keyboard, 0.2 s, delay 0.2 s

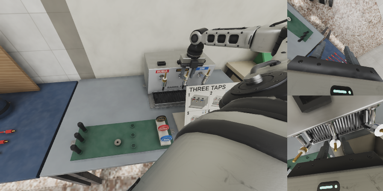R 243 394 521, 0 100 0, 100 0 3, 42. L -432 182 -89, 0 100 1, -75 0 -66, 61. Base. Head -42 47. Camera 1341, 0 73 68, 100 0 0

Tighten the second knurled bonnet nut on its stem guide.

-
